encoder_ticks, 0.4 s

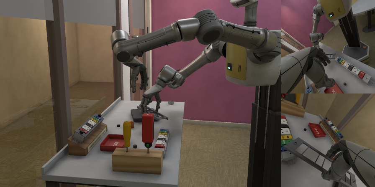R joints 39 37 -57 124 21 -88 64, 571 -81 904, -1 0 -100, 98 22 -1, 49, tips 13 18 134, 26 83 135, 7 84 135, -11 46 60. L joints 99 45 -121 48 -17 92 56, 685 200 1092, 0 0 -100, 64 77 -1, 53, tips 13 -16 134, 25 -86 135, 7 -85 136, -11 -44 71. Torso joints 756. Base. Camera 879 1396 1325, -16 -96 -21, -99 17 -2
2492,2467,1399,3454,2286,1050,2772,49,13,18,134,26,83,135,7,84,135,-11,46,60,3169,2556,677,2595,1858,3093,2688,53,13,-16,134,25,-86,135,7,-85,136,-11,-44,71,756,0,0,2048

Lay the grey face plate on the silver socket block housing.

2561,2255,1338,3322,2192,884,2941,34,14,36,131,25,74,134,6,75,133,-11,46,60,3170,2556,677,2596,1858,3094,2688,54,13,-15,134,25,-86,135,7,-85,136,-11,-43,71,755,0,0,2048
